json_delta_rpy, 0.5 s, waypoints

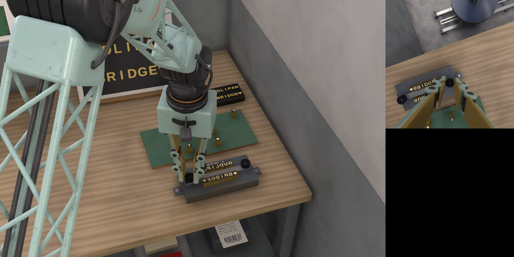R 721 172 65, 0 0 -100, -44 90 0, 23. Base. Camera 30 -366 1077, 57 43 -70, 59 -81 -1

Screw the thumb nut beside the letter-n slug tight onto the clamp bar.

{"arm": {"position": {"x": 0.3, "y": -0.2, "z": 1.2}, "grip": 0.22}, "base": {"forward": -0.1, "left": 0.0, "turn_left": 0.0}}
